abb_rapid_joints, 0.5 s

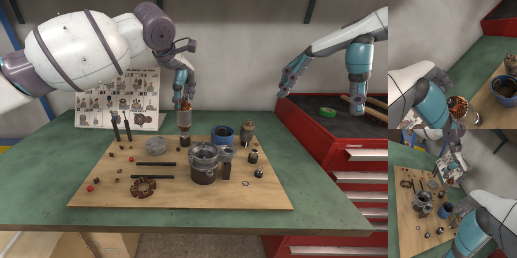R joints 13 118 40 116 123 -56 -6, 625 -264 297, 0 -1 -100, 70 72 0, 119, tips 21 -14 152, 30 130 154, 6 130 155. L joints 127 35 -74 96 70 -79 41, 833 50 210, 0 1 -100, -94 33 1, 83, tips 22 -7 154, 30 -110 154, 6 -110 154. Torso joints 323. Base. Camera 258 1 435, 85 2 -52, 2 -100 0
T_ROB_R: MoveAbsJ [12.6,117.5,40.4,115.7,123.0,-55.9,-5.7], vmax, fine, tool0;
T_ROB_R: g_MoveTo 119.0;
T_ROB_R: Set_thumb [21.3,-13.6,151.9];
T_ROB_R: Set_index [29.9,129.6,153.6];
T_ROB_R: Set_middle [5.8,130.3,154.5];
T_ROB_L: MoveAbsJ [127.3,35.5,-74.3,96.1,70.3,-79.5,40.8], vmax, fine, tool0;
T_ROB_L: g_MoveTo 83.5;
T_ROB_L: Set_thumb [21.7,-6.5,153.6];
T_ROB_L: Set_index [29.8,-110.3,154.3];
T_ROB_L: Set_middle [5.9,-110.5,154.4];
Set_torso [322.8];
Set_base [0.0,0.0,0.0];

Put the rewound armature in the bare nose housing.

T_ROB_R: MoveAbsJ [11.9,117.9,41.1,115.7,123.9,-55.5,-7.0], vmax, fine, tool0;
T_ROB_L: MoveAbsJ [126.5,35.8,-74.3,96.7,69.5,-78.6,41.1], vmax, fine, tool0;
T_ROB_L: g_MoveTo 84.9;
T_ROB_L: Set_thumb [21.8,-5.0,153.5];
T_ROB_L: Set_index [29.7,-111.4,153.9];
T_ROB_L: Set_middle [6.0,-110.8,154.4];
Set_base [-0.1,0.0,0.0];
